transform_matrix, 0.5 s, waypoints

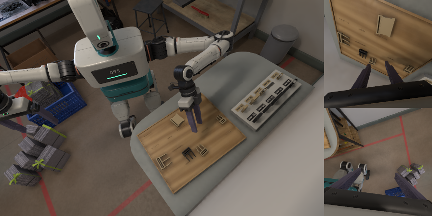R 330 -350 232, 0 0 -100, 0 -100 0, 128. L 458 309 98, 54 9 -84, -68 64 -37, 53. Base. Camera 746 157 833, -50 2 -87, 23 97 -11
right matrix: 1.000 -0.001 -0.001 0.330 -0.001 -1.000 -0.001 -0.350 -0.001 0.001 -1.000 0.232; gripper: 0.128
left matrix: -0.499 -0.677 0.541 0.458 -0.766 0.636 0.088 0.309 -0.404 -0.371 -0.836 0.098; gripper: 0.053
base: 0.000 0.000 0.000

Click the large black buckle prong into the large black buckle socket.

right matrix: 1.000 0.000 -0.001 0.330 0.000 -1.000 0.001 -0.350 -0.001 -0.001 -1.000 0.232
left matrix: -0.782 -0.417 0.462 0.528 -0.374 0.908 0.187 0.230 -0.498 -0.027 -0.867 0.057
